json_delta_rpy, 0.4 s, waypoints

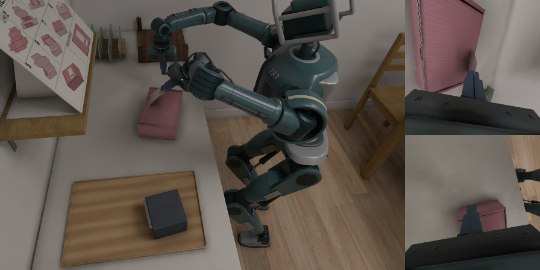R 549 -182 136, -3 1 -100, -100 -1 3, 0. L 519 -43 155, 71 0 -70, 70 0 71, 0. Base. Camera 309 908 953, 3 -67 -74, -99 -11 6

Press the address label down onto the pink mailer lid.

{"right": {"position": {"x": 9.9, "y": 19.1, "z": 0.4}, "rotation": {"roll": 0.0, "pitch": 3.7, "yaw": 0.5}}, "left": {"position": {"x": -23.4, "y": -1.3, "z": -35.0}}, "base": {"forward": -0.1, "left": -0.1, "turn_left": 0.0}}
